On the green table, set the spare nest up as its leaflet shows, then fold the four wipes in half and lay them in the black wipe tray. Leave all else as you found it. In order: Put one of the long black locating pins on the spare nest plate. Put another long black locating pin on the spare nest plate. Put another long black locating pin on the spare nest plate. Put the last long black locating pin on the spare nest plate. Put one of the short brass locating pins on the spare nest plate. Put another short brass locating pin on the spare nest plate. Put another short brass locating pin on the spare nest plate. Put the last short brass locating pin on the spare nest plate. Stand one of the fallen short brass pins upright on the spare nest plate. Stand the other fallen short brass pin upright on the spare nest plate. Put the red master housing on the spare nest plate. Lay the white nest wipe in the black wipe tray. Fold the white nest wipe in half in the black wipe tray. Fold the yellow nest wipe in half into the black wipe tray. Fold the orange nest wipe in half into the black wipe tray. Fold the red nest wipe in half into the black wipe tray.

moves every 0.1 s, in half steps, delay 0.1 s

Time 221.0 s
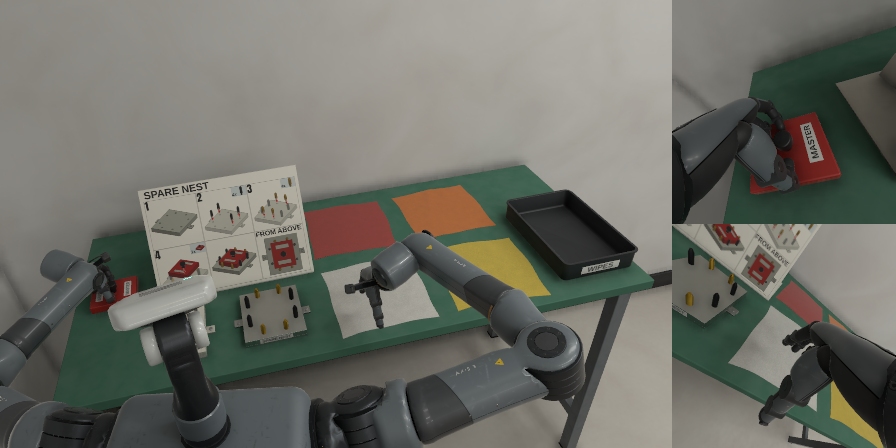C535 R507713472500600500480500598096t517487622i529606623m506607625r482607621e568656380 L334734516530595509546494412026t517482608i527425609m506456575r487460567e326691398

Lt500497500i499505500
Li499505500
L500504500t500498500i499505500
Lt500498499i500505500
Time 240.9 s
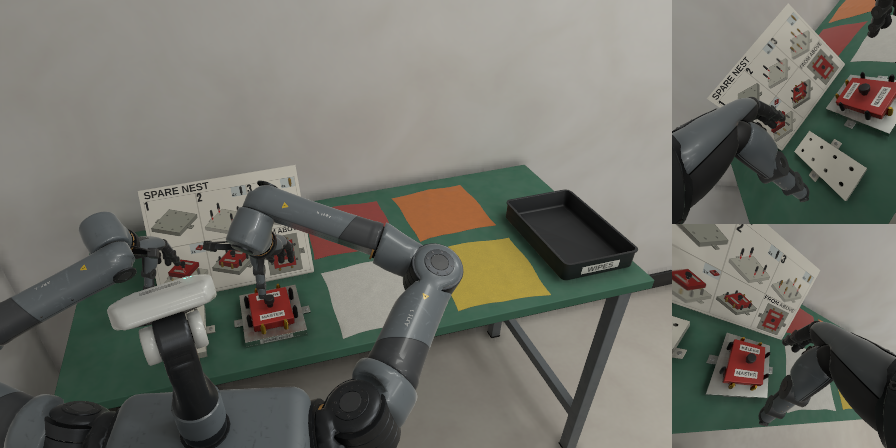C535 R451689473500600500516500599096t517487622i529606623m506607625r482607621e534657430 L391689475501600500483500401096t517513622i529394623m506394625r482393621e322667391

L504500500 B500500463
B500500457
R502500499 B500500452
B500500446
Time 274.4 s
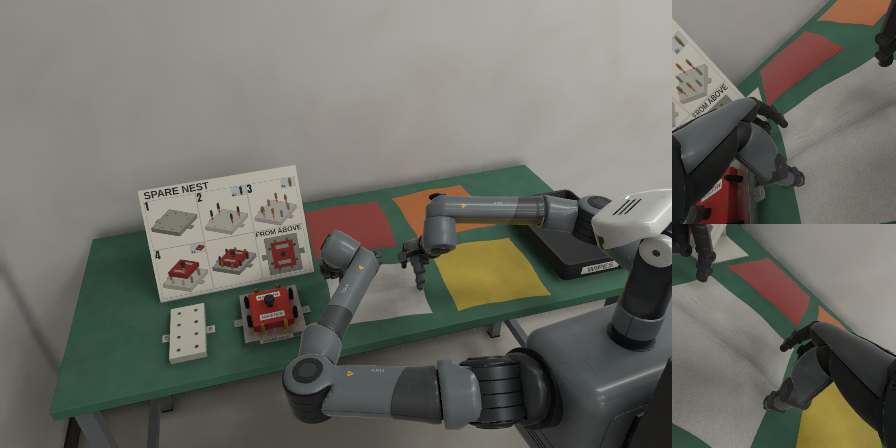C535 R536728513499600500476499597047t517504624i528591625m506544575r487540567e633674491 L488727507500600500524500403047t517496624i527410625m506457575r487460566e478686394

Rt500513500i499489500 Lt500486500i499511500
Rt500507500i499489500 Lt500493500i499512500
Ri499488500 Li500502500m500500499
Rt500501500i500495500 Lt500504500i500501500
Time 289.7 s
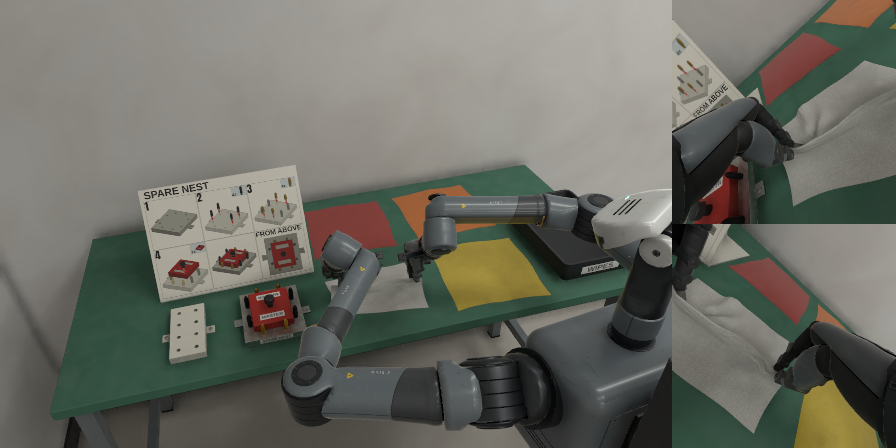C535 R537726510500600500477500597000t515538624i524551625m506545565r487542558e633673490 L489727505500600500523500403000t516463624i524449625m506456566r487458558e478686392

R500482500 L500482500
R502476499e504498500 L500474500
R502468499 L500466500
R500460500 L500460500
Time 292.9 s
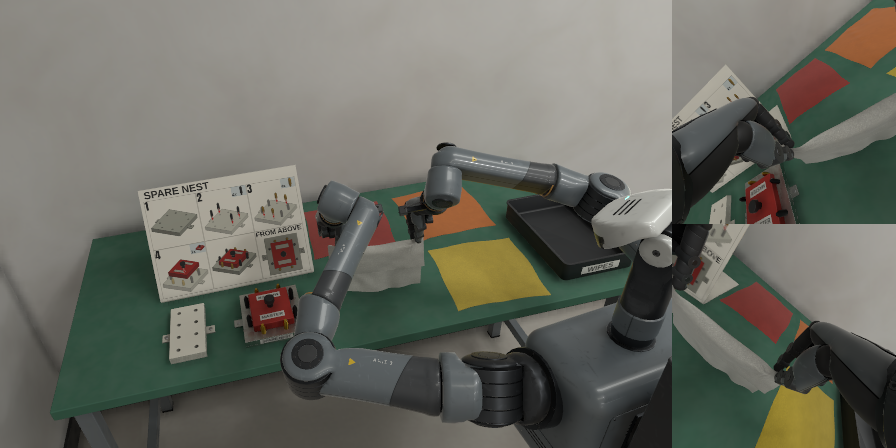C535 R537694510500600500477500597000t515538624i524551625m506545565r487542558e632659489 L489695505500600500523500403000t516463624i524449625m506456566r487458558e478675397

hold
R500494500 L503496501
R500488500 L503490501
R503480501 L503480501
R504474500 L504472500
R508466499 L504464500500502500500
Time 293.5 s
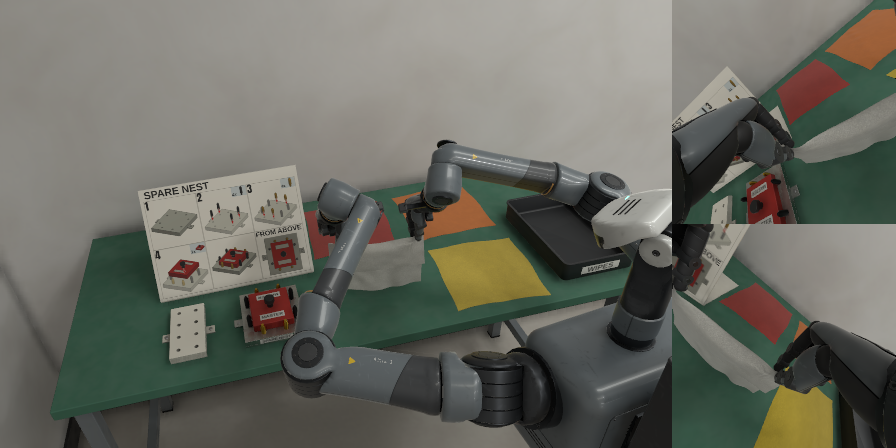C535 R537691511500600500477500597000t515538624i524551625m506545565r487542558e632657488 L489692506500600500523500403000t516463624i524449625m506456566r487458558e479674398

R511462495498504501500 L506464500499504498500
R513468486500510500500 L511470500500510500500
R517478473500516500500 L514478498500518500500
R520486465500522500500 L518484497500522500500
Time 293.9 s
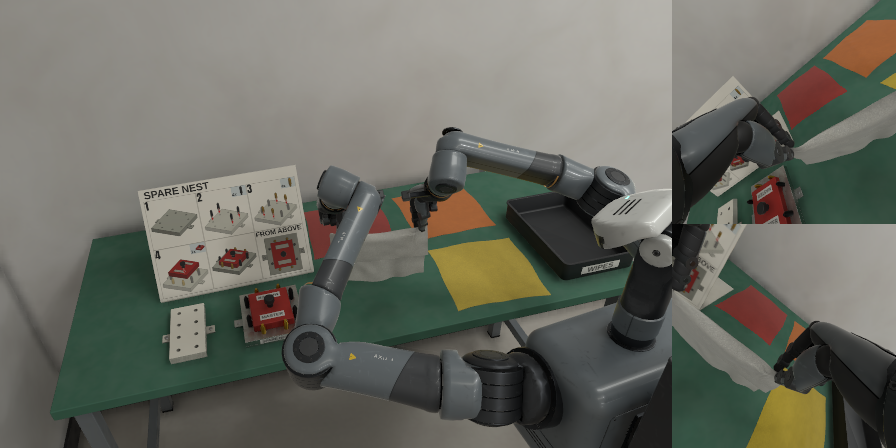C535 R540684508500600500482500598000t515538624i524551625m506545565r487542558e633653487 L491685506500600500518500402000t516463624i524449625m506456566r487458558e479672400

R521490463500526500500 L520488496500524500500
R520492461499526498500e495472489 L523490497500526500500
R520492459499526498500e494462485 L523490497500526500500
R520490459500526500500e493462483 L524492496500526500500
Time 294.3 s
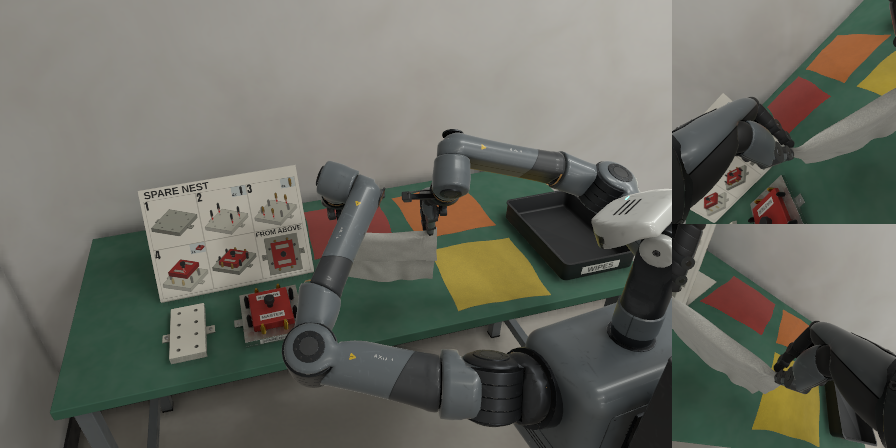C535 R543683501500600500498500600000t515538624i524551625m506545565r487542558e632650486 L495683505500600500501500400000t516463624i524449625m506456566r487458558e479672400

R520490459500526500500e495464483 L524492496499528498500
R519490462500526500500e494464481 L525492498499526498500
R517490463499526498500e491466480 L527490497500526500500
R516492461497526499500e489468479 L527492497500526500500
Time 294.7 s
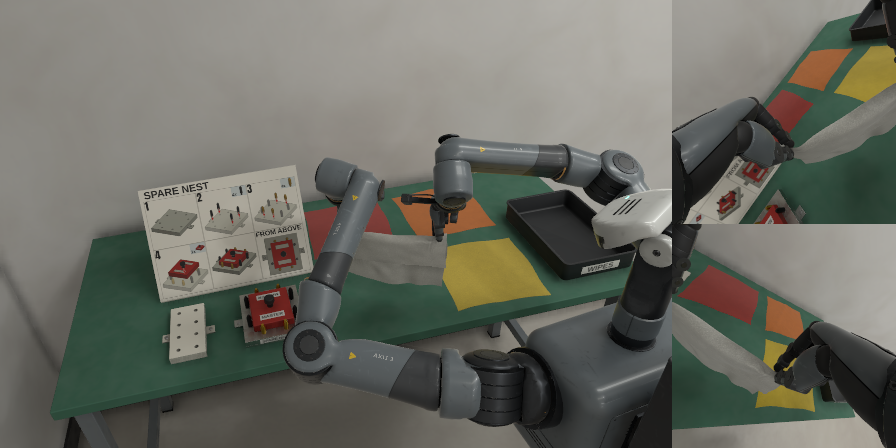C535 R548681492500600500518500598000t515538624i524551625m506545565r487542558e631642482 L501681504500600500481500402000t515463624i524449625m506456566r487458558e480672402

R516492461498526501500e491468478 L526490495500526500500
R514492461500526500500e490468476 L528490495500526500500
R513492464499524498500e490472476 L527492497500524500500
R511492469499520498500e490478481 L524494496499520498500
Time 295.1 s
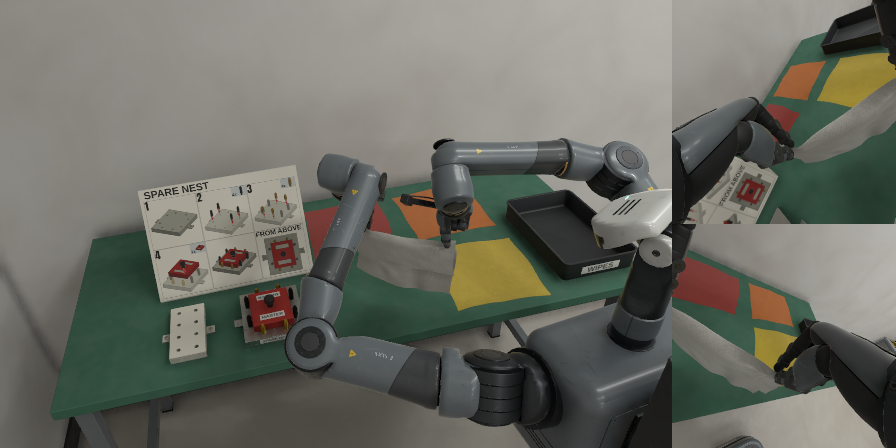C535 R551679484500600500538500593000t515538624i524551625m506545565r487542558e629634478 L507679503500600500462500407000t515463624i524449625m506456566r487458558e480673404

R511494474500518500500e492486486 L521494498499518498500
R509496479500514500500e495488489 L517494499500514500500
R506496484500512500500e495486489 L514496498500510500500
R504496490498508501500e497486488 L510498498500508500500
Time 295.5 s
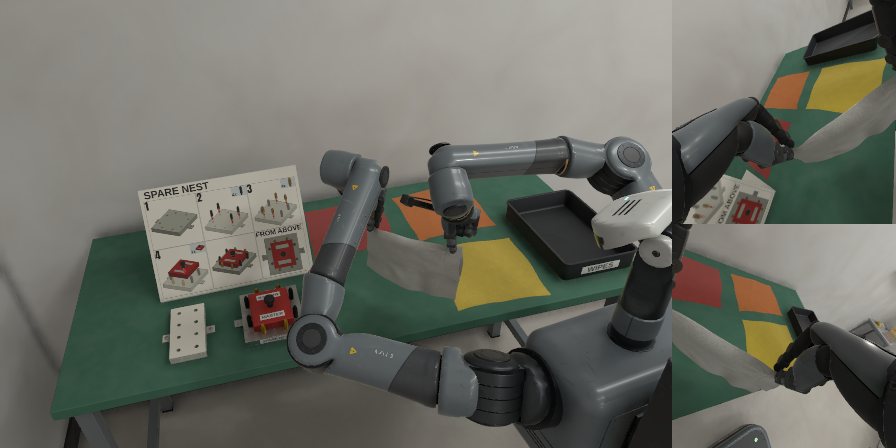C535 R553678478500600500551500586000t515538624i524551625m506545565r487542558e627630473 L512678503500600500449500414000t515463624i524449625m506456566r487458558e481673407

R501498493498504501500e498488490 L506498498500506500500
hold
hold
hold
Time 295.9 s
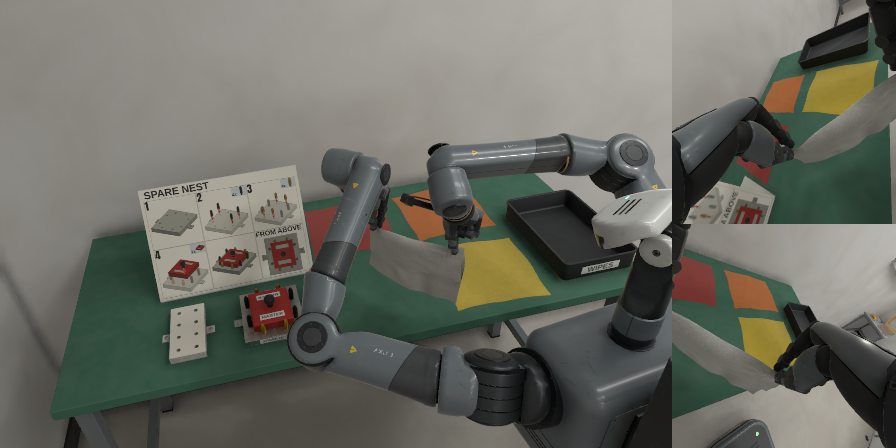C535 R554677476500600499554501584000t515538624i524551625m506545565r487542558e627628472 L513677502500600500446500416000t515463624i524449625m506456566r487458558e481673408

B500500499
B503500492
B507500481
L502502504 B511500468
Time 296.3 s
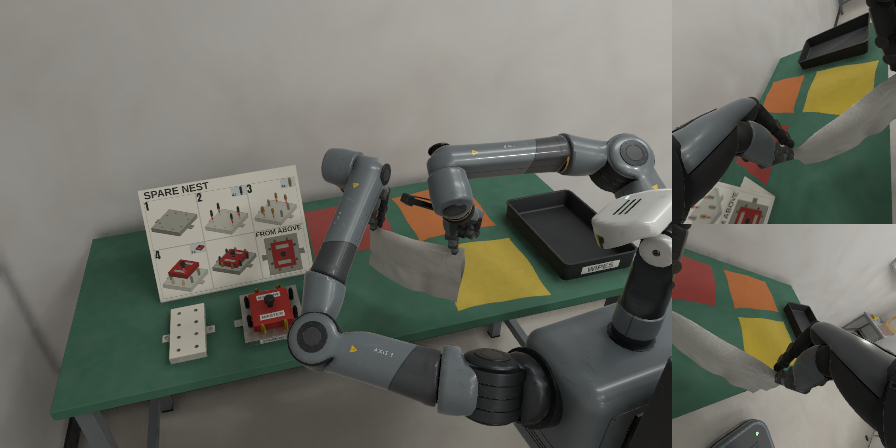C535 R554677477500600499554501584000t515538624i524551625m506545565r487542558e627628473 L513677503500600500446500416000t515463624i524449625m506456566r487458558e481673409

R504502505 B515499457
L504502505 B519499447
R503500503 L506500504 B522499440
B524499435
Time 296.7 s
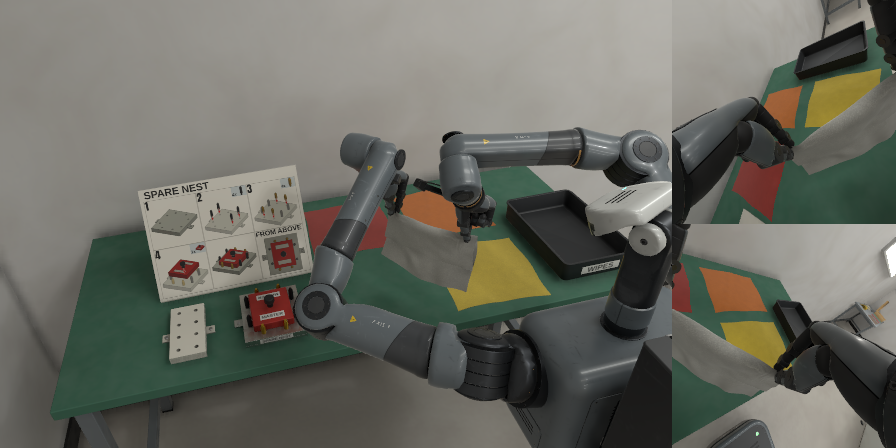C535 R565677489500600500564501577000t515538624i524551625m506545565r487542558e637628476 L527677520500600500436500423000t515463624i524449625m506456566r487458558e484673431

B526498429
R502500499500502500500 B527498424
B528498423
B528498424
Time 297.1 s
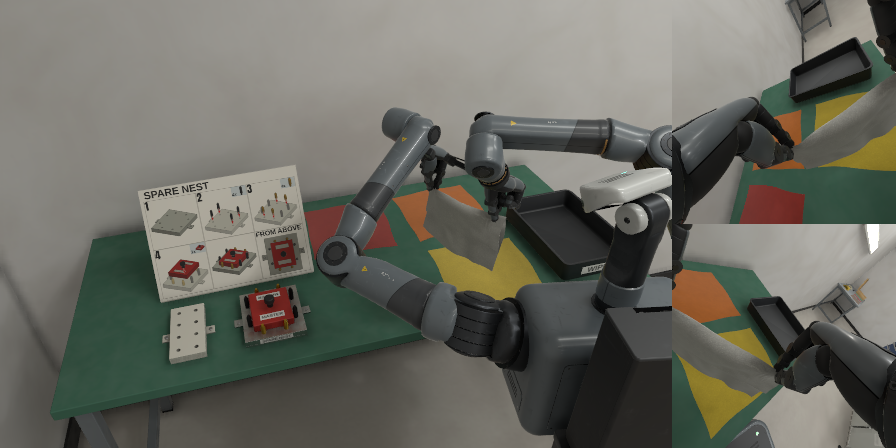C535 R586677507500600499579501561000t515538624i524551625m506545565r487542558e654628479 L556677546500600500421500439000t515463624i524449625m506456566r487458558e495673467

R502498499 B527498425
B526498429
B524498435
B521498443
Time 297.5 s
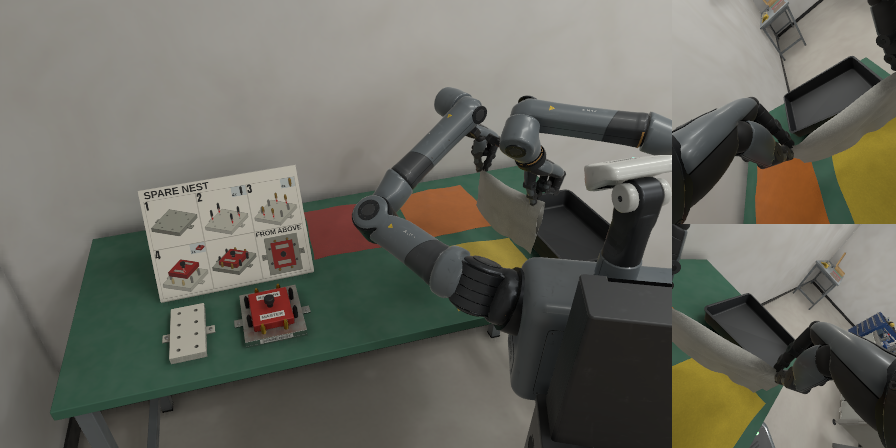C535 R613677521499600499591501541000t515538624i524551625m506545565r487542558e672628477 L593677565500600499409500459000t515463624i524450625m506456566r487458558e515673503

B518499452
R497498497 L497498497 B515499462
B511499472
B506499483
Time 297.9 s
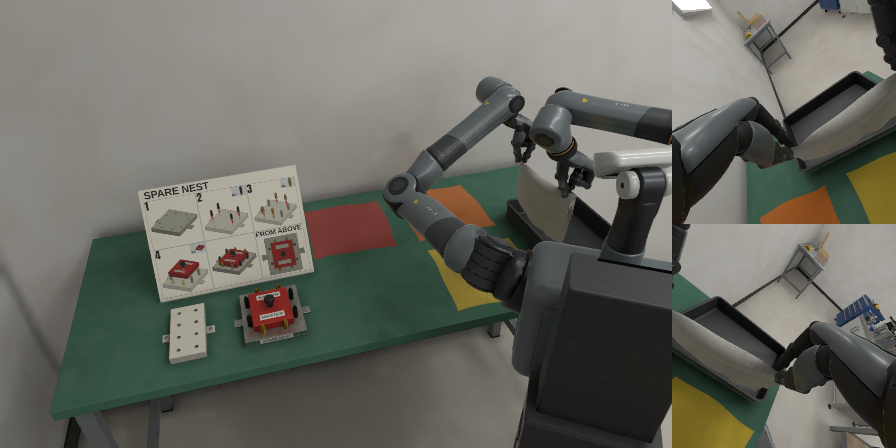C535 R634677527499600500597501525000t515538624i524551625m506545565r487542558e686628474 L621677574500600499403499474000t515463624i524450625m506456566r487458558e535673526

R495498498499498498500 L495498498 B502499494
hold
R497498497502500499500
hold
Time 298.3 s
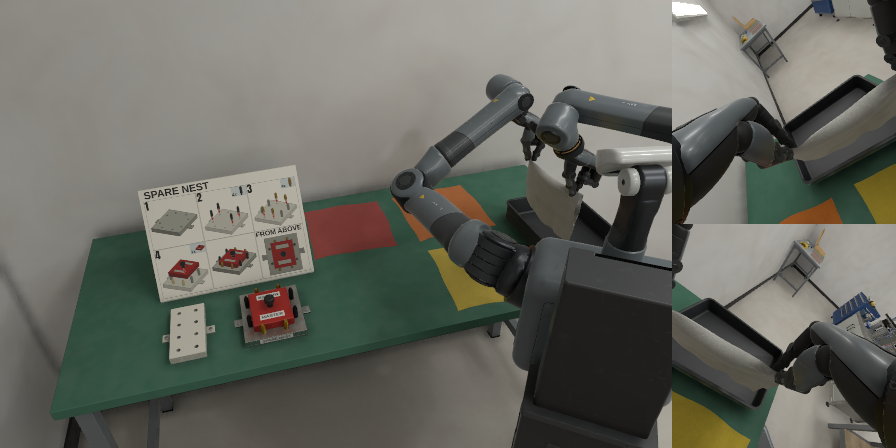C535 R635677527500600499597500524000t515538624i524551625m506545565r487542558e686628474 L624677574500600500403500476000t515463624i524450625m506456566r487458558e536673527

hold
hold
hold
hold
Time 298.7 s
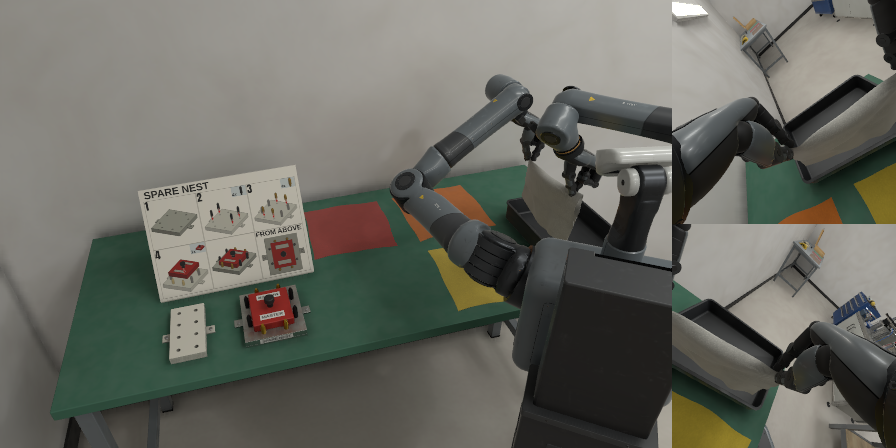C535 R636677527500600500597500524000t515538624i524551625m506545565r487542558e686628474 L624677575500600500403500476000t515463624i524450625m506456566r487458558e536673527

R500500500
hold
B500500500
hold
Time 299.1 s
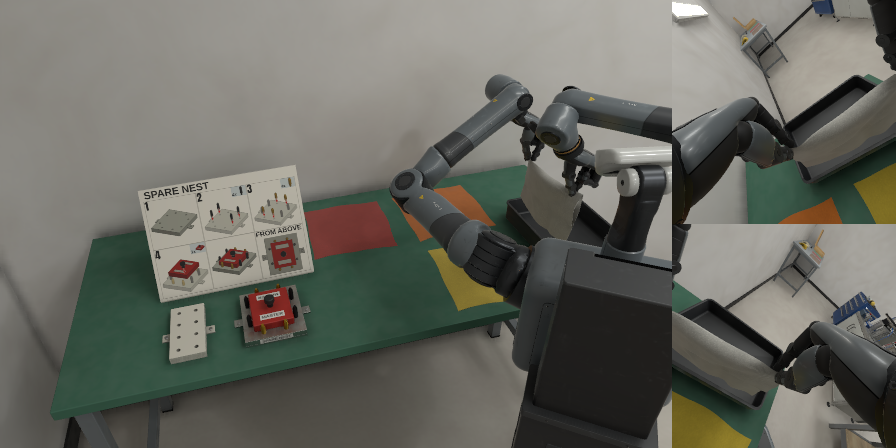C535 R636677527500600500597500524000t515538624i524551625m506545565r487542558e686628474 L624677575500600500403500476000t515463624i524450625m506456566r487458558e536673527

hold
hold
hold
hold
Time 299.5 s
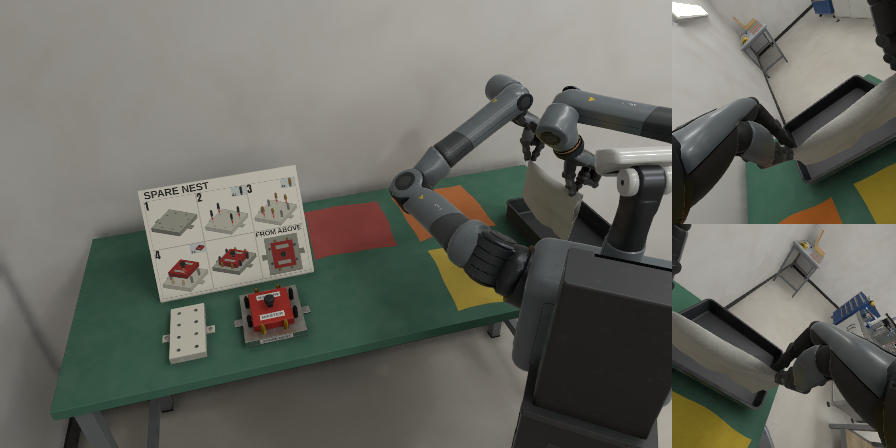C535 R636677527500600500597500524000t515538624i524551625m506545565r487542558e686628474 L624677575500600500403500476000t515463624i524450625m506456566r487458558e536673527

hold
hold
hold
hold
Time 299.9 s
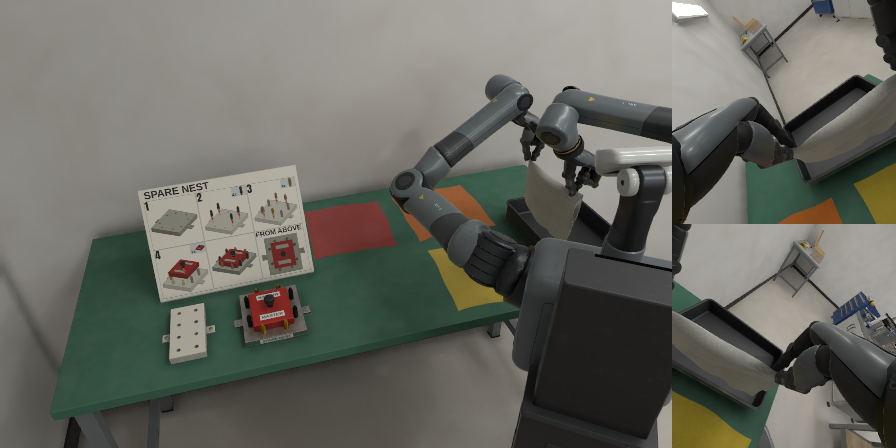C535 R636677527500600500597500524000t515538624i524551625m506545565r487542558e686628474 L624677575500600500403500476000t515463624i524450625m506456566r487458558e536673527

hold
hold
hold
hold
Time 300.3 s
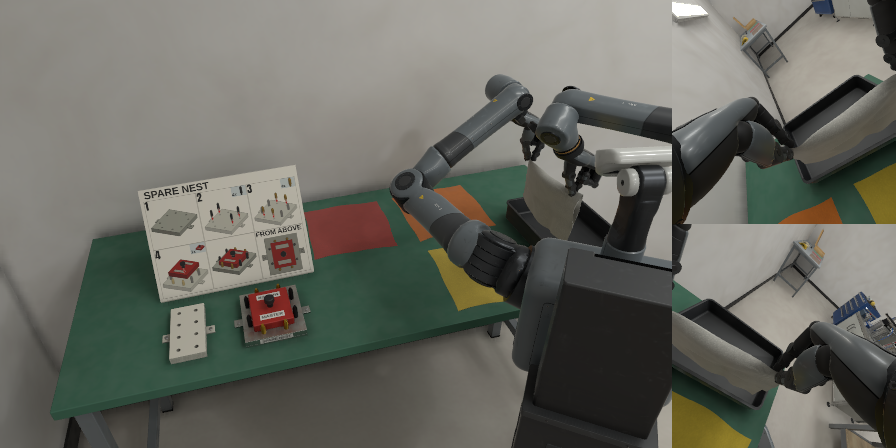C535 R636677527500600500597500524000t515538624i524551625m506545565r487542558e686628474 L624677575500600500403500476000t515463624i524450625m506456566r487458558e536673527

hold
R500502500 L500502500
R500504500e498492494 L502506499
R500510500e495488493 L503510501
R500514500e495492493 L503514501
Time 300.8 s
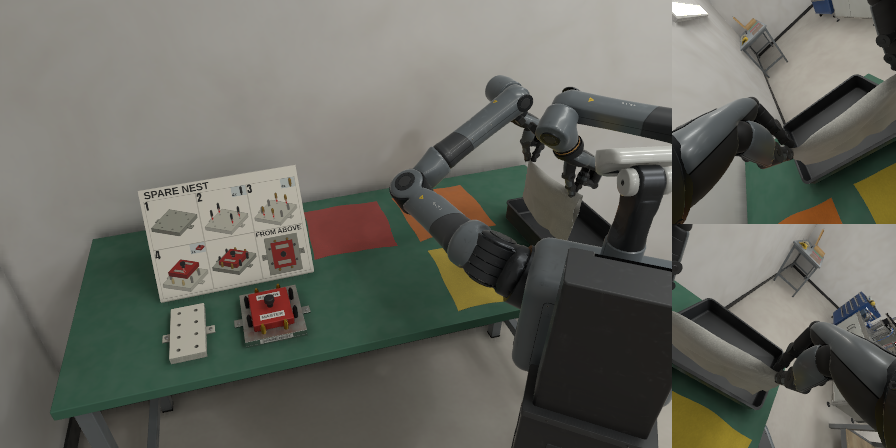C535 R636678527500600500597500524000t515538624i524551625m506545565r487542558e686627474 L624678575500600500403500476000t515463624i524450625m506456566r487458558e536673527

R500518500e495496498 L504518500
R501522502e495496498 L505524502
R499528503e492492497 L508528503
R499534503500502500500e488490497 L508534503502502499500
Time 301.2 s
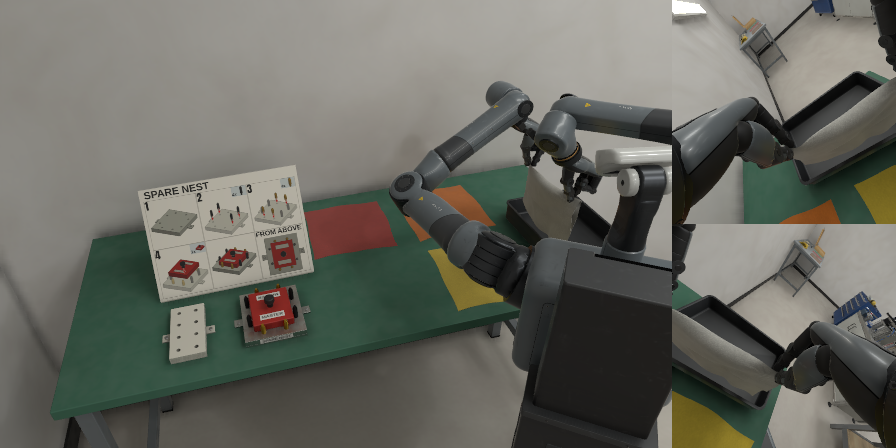C535 R636684528500600500597500524000t515538624i524551625m506545565r487542558e684626472 L626684575500600499403500476000t515463624i524450625m506456566r487458558e536676527

R501534502e487490495 L506536504
R500536500e487492495 L505538502
R500538500e486492497 L503538501
R500538500e490500502 L502538499
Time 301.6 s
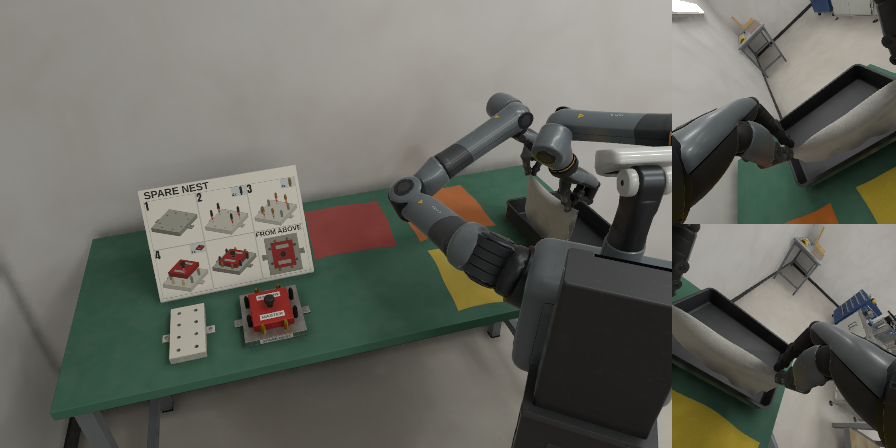C535 R636691528500600500597500523000t515538624i524551625m506545565r487542558e682624472 L627691576500600500403500477000t515463624i524450625m506456566r487458558e535678527

R502538499 L503536501
R505536502 L505536502
R515532505501500497500 L514532503499500498500
R524528505 L524528505500500496500
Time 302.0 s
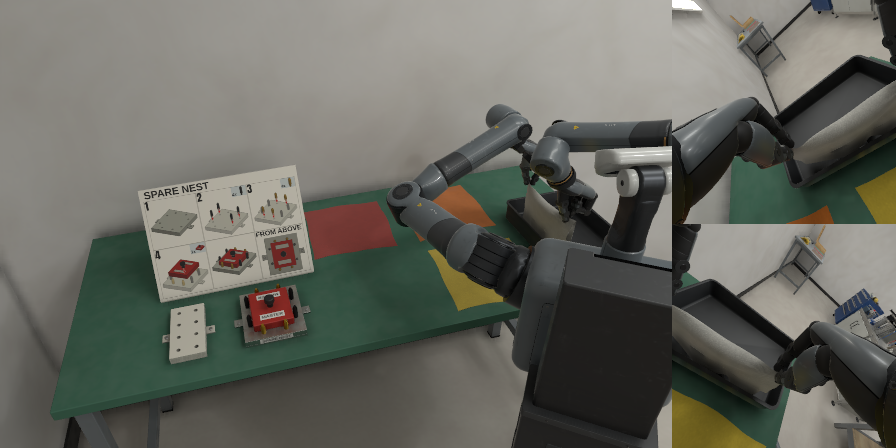C535 R637699528500600500597500523000t515538624i524551625m506545565r487542558e681625473 L628699576500600500403500477000t515463624i524450625m506456566r487458558e534681526

R526524506501500497500 L528524505
R528524505500500496500 L529524507503500497500
R528524505502500495500 L526524506502500495500
R526524506502500495500 L525524507502500495500
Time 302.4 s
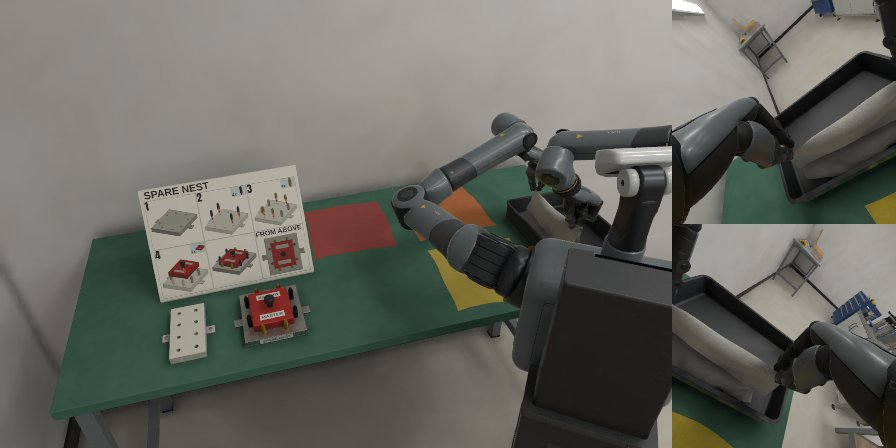C535 R644705530504600501597496523000t515538624i524551625m506545565r487542558e684628474 L634705578504600501403504477000t515463624i524450625m506456566r487458558e537686527

R524524505502500495500 L526526504502500495500
R526524506501500493500 L526526504501500493500
R526526506501500493500 L525526507501500493500
R524526505502500495500 L525526507502500495500
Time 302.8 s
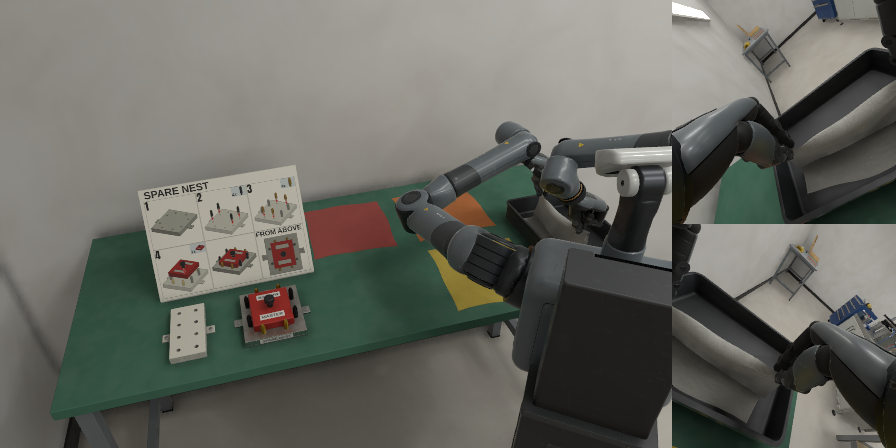C535 R649711531508600502597491523000t515538624i524551625m506545565r487542558e685629475 L640711579508600502403509477000t515463624i524450625m506456566r487458558e540690528

R524526505502500495500 L526524504502500495500
R526524504501500493500 L526524504501500493500
R524526505501500493500 L524526505501500493500
R522526506501500493500 L522528506501500493500
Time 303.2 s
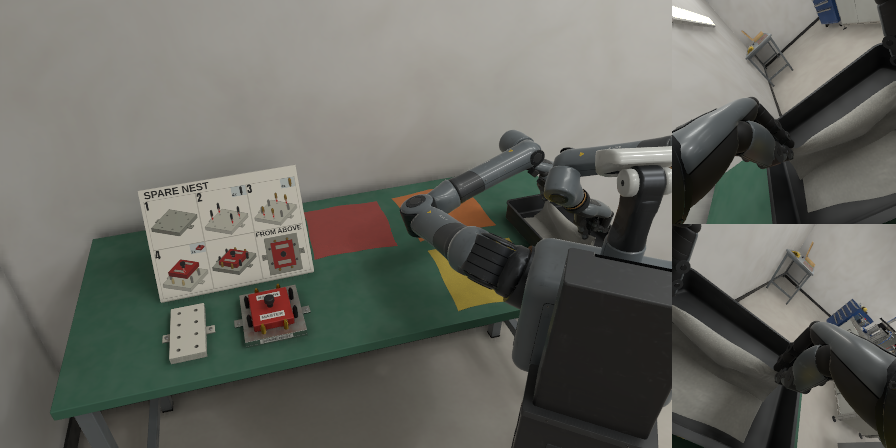C535 R654716532512599503597487523000t515538624i524551625m506545565r487542558e685631476 L645716580512599502403513477000t515463624i524450625m506456566r487458558e542692528

R522526506501500493500 L520528507503500492500
R521526504501500493500 L522526506503500492500
R521526504501500493500 L521526504502500495500
R521526504501500493500 L521528504502500495500
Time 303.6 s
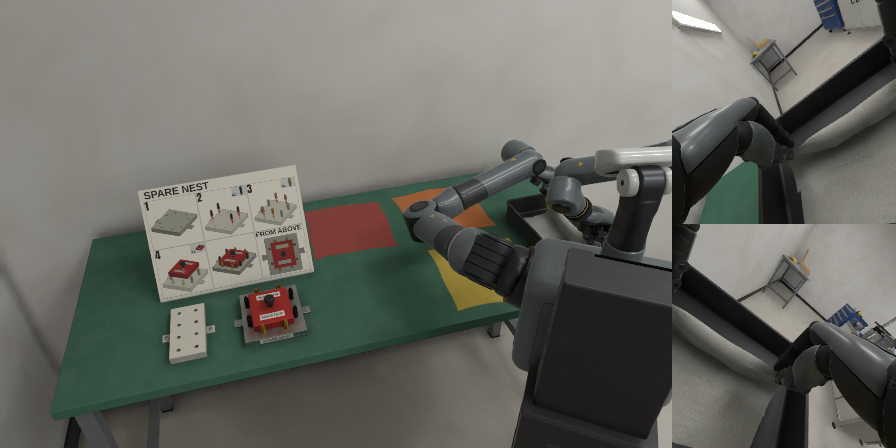C535 R660722534518598504596481523000t515538624i524551625m506545565r487542558e685634478 L651722582518598504404518478000t515463624i524450625m506456566r487458558e545697528

R522526506502500495500 L521526504503498492500
R519524505502500495500 L521524504501500493500
R517522504502500495500e490506507 L515522505502500495500
R512520502502500495500 L512518502502500495500
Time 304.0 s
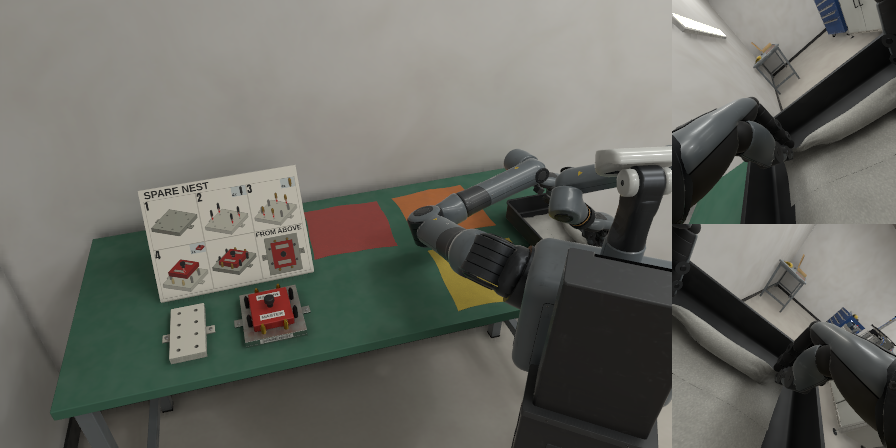C535 R664727535522597505595477522000t515538624i524551625m506545565r487542558e685636479 L655727583522597505405523478000t515463624i524450625m506456566r487458558e547700528

R507514501502500495500 L507516501
R504512500 L504514500501500497500
R502510499 L503510501
R502506499 L502506499
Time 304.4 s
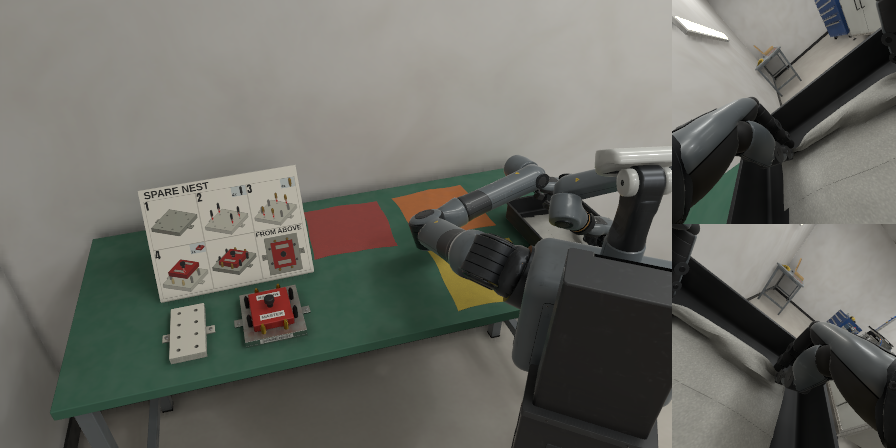C535 R666731535525597506594475522000t515538624i524551625m506545565r487542558e683637481 L657731583525597506406525478000t515463624i524450625m506456566r487458558e548703527

R502502499499500498500 L500502500499500498500
hold
R500500500
hold
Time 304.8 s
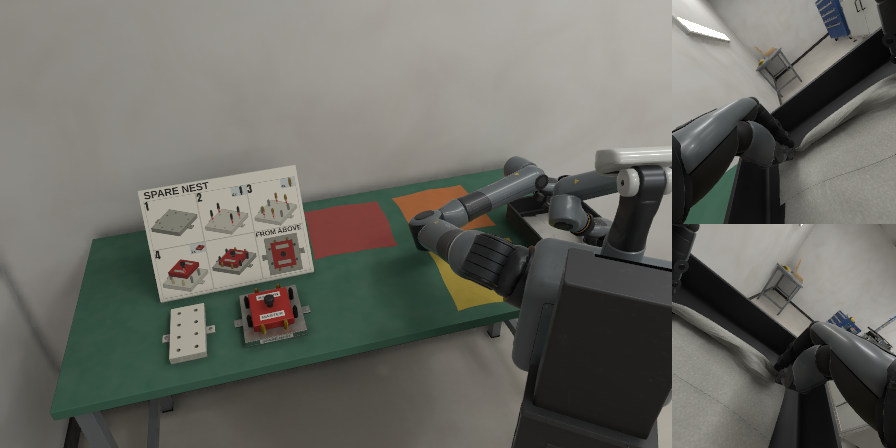C535 R666731535525597506594474522000t515538624i524551625m506545565r487542558e683638481 L657731583526596506406526478000t515463624i524450625m506456566r487458558e548703527

R500500500
Rt502501499i500501500m500499502r500500502 Lt502498499i500501500m500500502r500501502
Rt502487500i502516501m500500506r500499505 Lt502512500i501485501m500500506r500501505
Rt502478500i503526501r500499505 Lt502521499i502478500m500500509r500502508
Ri502524500m500500506r500500506 Lt501521499i502474499m500500506
Rt500487500m500499505r500499504 Lt500513499m500500504
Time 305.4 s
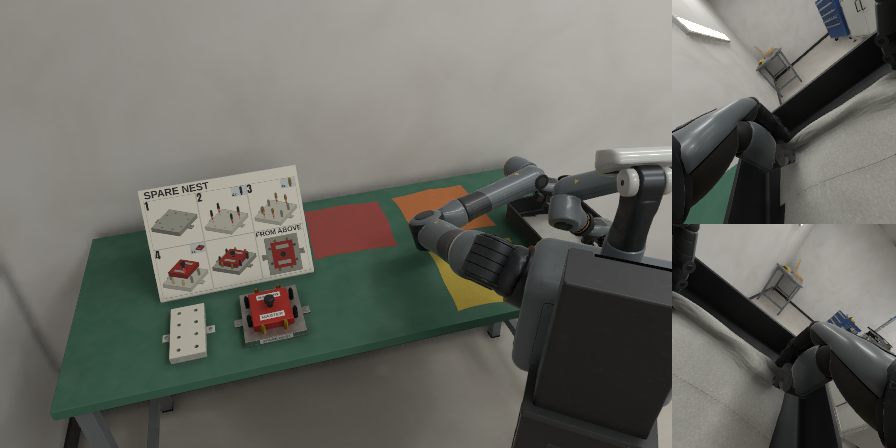C535 R666731535525597506594474522010t517528624i525564626m506545570r487541562e683638481 L657731583526597506406526478008t517472624i525439626m506456571r487459563e548703527

Rr500499503 Li501492500
hold
hold
hold
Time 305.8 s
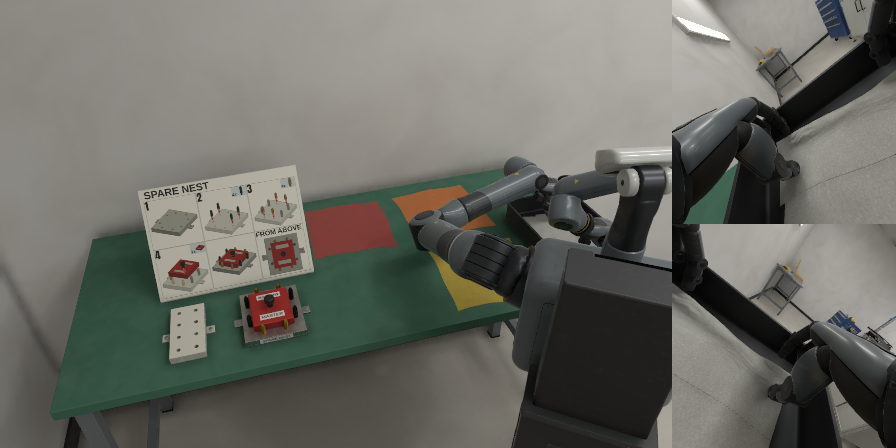C535 R666731535525597506594474522030t517515624i526578625m506544575r487540567e683638481 L657731583526597506406526478029t516485623i526422625m506456575r487460566e548703527

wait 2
R497500499 L497500499
hold
R497500499 L497500499
R497500499 L497500499
R496500500 L497500499
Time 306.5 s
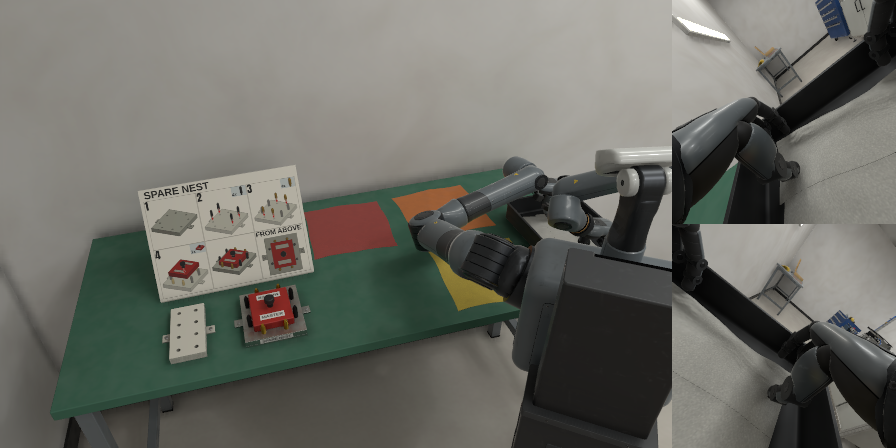C535 R665731535525597506594474522030t517515624i526578625m506544575r487540567e682638481 L656731583526597506406526478029t516485623i526422625m506456575r487460566e548703527

R496500500 L497500499
R497500497 L496500500
R497500497 L495500498
hold
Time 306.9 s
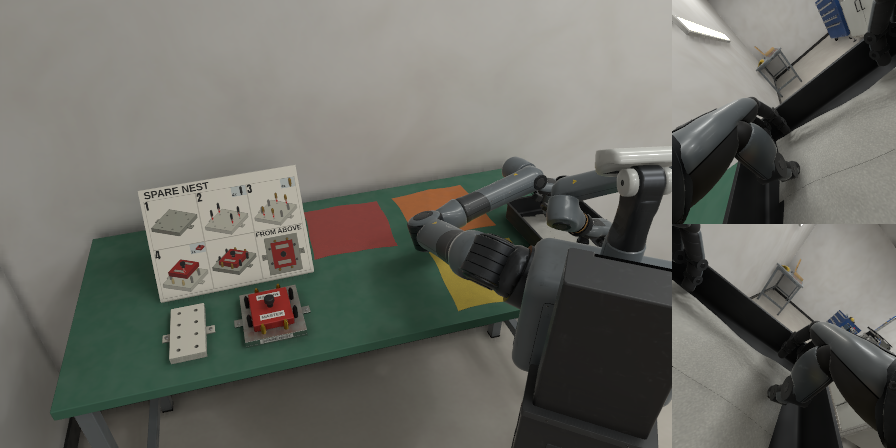C535 R665731535525597506594474522030t517515624i526578625m506544575r487540567e682638481 L655731583526597506406526478029t516485623i526422625m506456575r487460566e547703527

R497498499
L500498500
R498500501 L497498499
hold
